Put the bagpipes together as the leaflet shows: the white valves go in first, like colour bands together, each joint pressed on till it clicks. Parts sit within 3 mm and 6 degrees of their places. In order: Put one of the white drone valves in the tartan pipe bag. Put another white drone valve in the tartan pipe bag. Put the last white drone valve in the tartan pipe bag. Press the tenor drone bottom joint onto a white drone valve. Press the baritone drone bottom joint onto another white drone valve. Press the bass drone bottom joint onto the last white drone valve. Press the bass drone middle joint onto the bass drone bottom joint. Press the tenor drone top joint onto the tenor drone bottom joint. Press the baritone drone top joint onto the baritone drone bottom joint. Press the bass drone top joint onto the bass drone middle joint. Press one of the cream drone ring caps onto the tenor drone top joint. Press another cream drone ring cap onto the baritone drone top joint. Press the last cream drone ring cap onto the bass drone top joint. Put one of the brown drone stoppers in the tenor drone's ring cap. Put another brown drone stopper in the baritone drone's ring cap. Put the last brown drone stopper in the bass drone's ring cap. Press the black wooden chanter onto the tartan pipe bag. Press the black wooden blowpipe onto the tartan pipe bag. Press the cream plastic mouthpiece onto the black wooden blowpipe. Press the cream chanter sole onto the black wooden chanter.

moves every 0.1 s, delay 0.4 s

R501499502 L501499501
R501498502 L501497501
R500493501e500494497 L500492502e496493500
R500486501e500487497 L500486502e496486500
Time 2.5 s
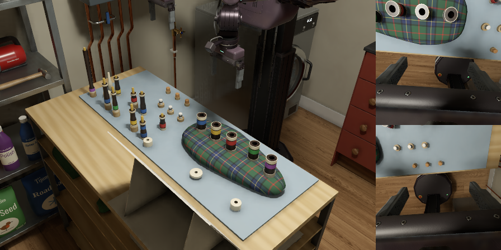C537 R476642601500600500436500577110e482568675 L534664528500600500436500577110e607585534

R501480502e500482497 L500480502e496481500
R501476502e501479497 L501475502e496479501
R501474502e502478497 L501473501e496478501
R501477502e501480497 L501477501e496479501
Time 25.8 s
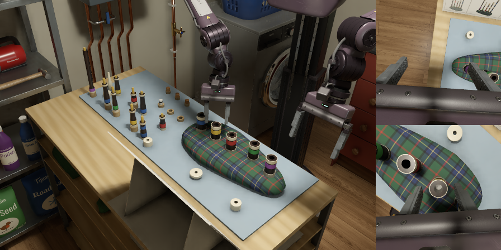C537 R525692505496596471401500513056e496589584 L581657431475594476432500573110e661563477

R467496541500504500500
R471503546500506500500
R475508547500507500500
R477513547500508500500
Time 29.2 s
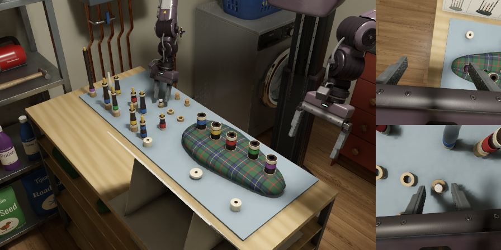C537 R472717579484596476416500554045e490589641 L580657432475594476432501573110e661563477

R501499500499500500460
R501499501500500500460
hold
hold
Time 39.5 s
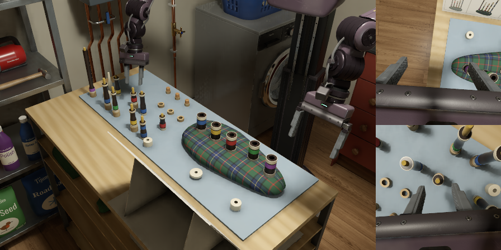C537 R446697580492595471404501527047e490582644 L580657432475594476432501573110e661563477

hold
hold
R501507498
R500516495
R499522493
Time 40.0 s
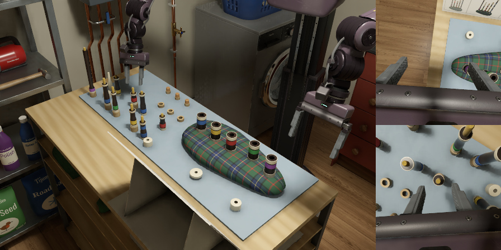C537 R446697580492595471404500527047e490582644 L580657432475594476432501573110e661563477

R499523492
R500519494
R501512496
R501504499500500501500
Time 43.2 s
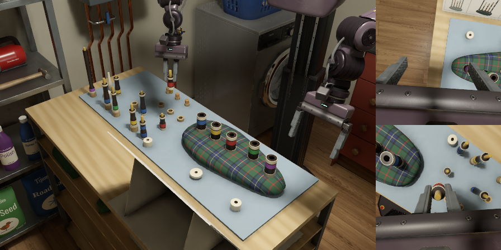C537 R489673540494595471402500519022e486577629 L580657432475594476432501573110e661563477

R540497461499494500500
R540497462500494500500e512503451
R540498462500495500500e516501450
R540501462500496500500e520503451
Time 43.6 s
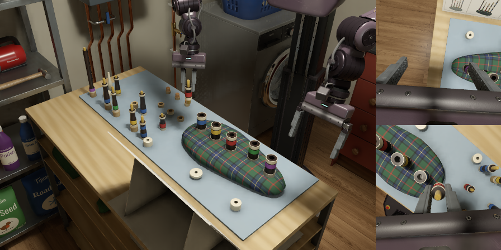C537 R506673522497596471401500510022e487578608 L581657431475594476432500573110e661563477

R539503463499496500500
R536506467499496500500
R530508472500497500500
R521509481500498500500
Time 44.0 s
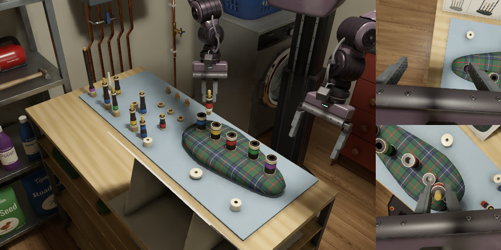C537 R523673504499596471400500502022e493579587 L581657431475594476432500573110e661563477

R512508489499499500500
R505505497
R501501501
hold
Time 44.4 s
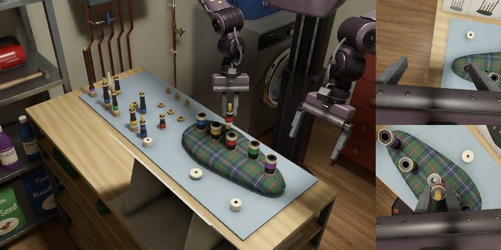C537 R536676491500596471400500498022e503583573 L581657431475594476432500573110e662563477

hold
hold
hold
R499499502
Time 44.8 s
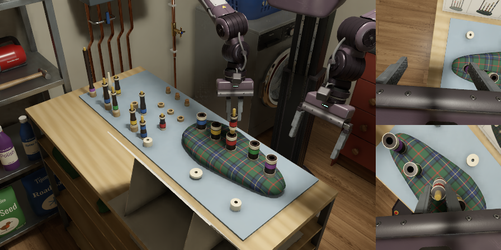C537 R538678490501595470400500498022e504585572 L581657431475594476432500573110e661563477

hold
R499499503
hold
hold
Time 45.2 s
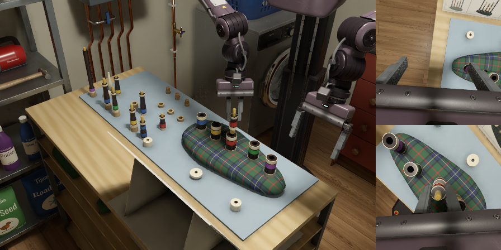C537 R538678489501596470400500498022e504585572 L581657431475594476432500573110e661563477

hold
R500500501
R500502501
R500504502
R499505502
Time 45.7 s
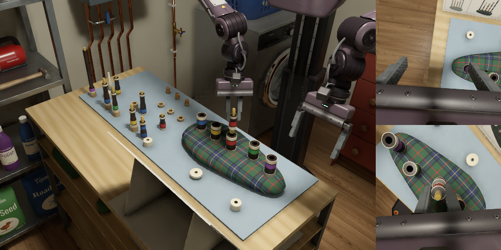C537 R537678490501596470400500498022e504585572 L581657431475594476432500573110e661563477

R499505502
R500504502e502500498
R500504502
R500505502
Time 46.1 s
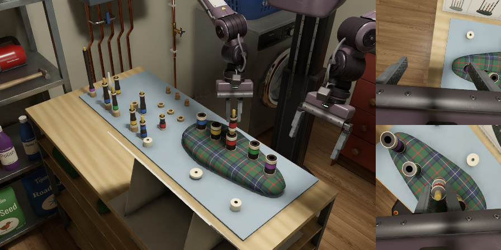C537 R537680490501596470400500498022e504586572 L581657431475594476432500573110e661563477

R500505502
R500506502
R500507502
R500506502
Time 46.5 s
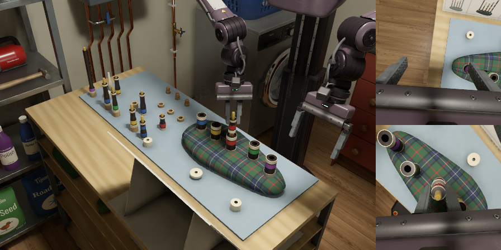C537 R537682490501595470400500498022e504586571 L581657431475594476432500573110e661563477

R500506502
R500508502
R500509502
R500508502
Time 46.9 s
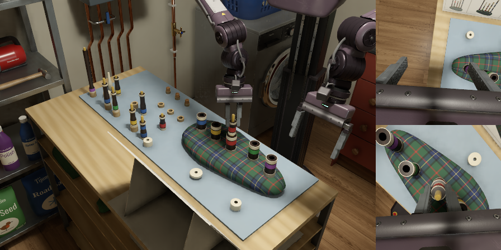C537 R537684490501595470400500498022e505587571 L581657431475594476432500573110e661563477

hold
hold
R500503502
R500500502500500500524
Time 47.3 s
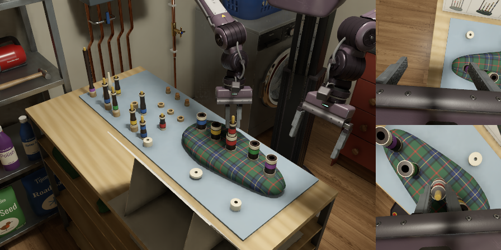C537 R537685490500595470400500498022e505588571 L581657432475594476432500573110e661563477

hold
R500499502
hold
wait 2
R499499504
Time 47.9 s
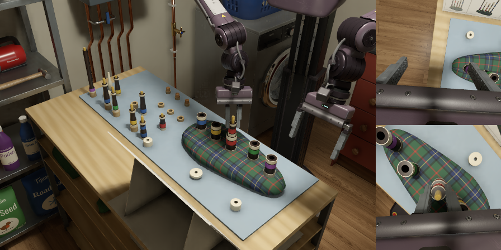C537 R537685490500595470400500498022e505588571 L581657431475594476432500573110e661563477

R499497512
R497495521
R490494532e483494521
R482495540e478491530
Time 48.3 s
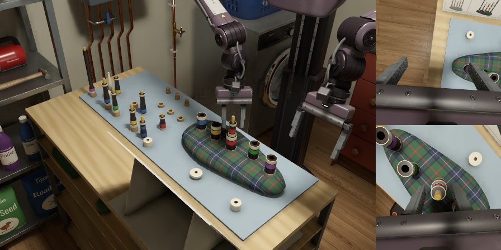C537 R537685490500595470400500498046e505588572 L581657431475594476432500573110e661563477

R472499539501502500500e479494533
R463503533501504499500e483497532
R457504527501507499500
R453503523502509500500
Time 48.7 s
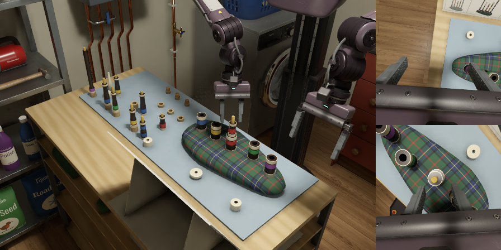C537 R534683500500595470400500498046e497585582 L581657431475594476432500573110e661563477

R452501520502511500500
R452499520502512500500e494496519
R451500520502512500500e495495517
R451501518502513500500e497499513
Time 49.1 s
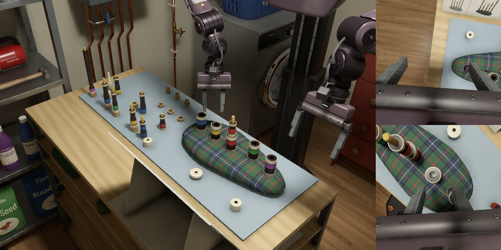C537 R518684514499596471400500506046e490584596 L581657431475594476432500573110e661563477

R451504518502513500500e498501510
R452507519502513499500e499503506
R452508518502513499500e500503504
R453507519502512500500e500503502
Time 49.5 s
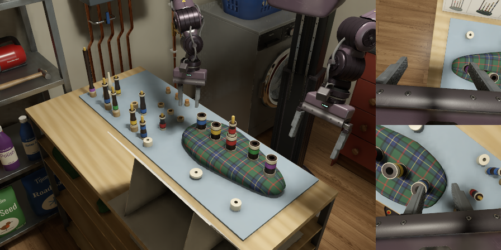C537 R496685522494597475403500524046e487582606 L581657431475594476432500573110e661563477

R453504519502510500500e500504500
R454501519501509499500e500503499
R459499517501507500500e501501498
R466500515501505500500e501503494
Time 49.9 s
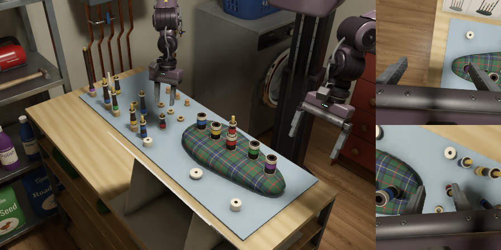C537 R475688530491598480409500542046e487583609 L581657431475594476432500573110e661563477

R477502510e502503493
R487504506
R494503503
R499500501
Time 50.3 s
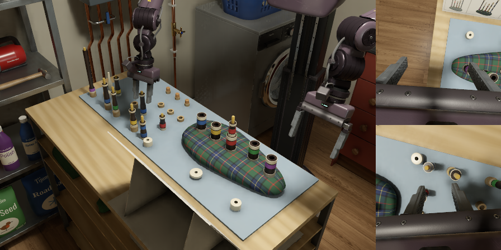C537 R455689537490598483415500553046e487584610 L580657432475594476432500573110e661563477

hold
hold
hold
hold
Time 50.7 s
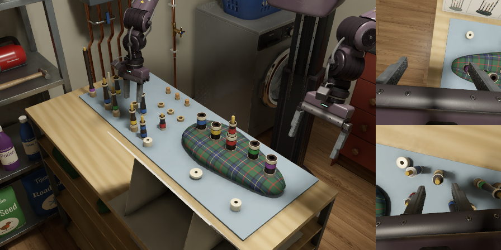C537 R449691539490598484416500554046e487584609 L580657432475594476432500573110e661563477

hold
R502499500
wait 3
R500508499
R499517497
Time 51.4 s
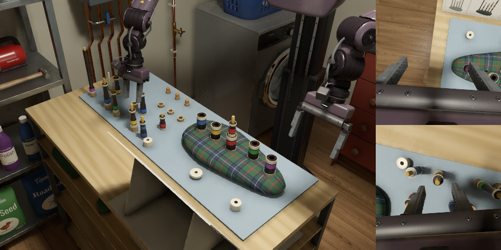C537 R450690539489598483416500554046e487584609 L581657432475594476432500573110e661563477

R499524496
R498525496
R499520498
R499513499
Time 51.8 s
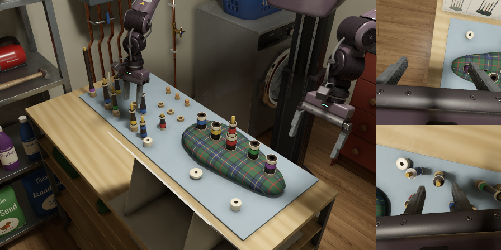C537 R449694538490598483416500554046e488587607 L581657432475594476432500573110e661563477

R501506501
hold
hold
R501499501500500501460
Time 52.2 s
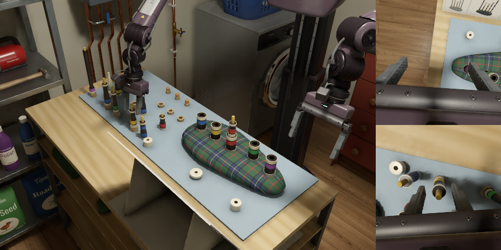C537 R448703536490598484416500554046e490593601 L580657431475594476432500573110e661563477

R501499500500500500460
R501499501500500500460
R501499501
hold
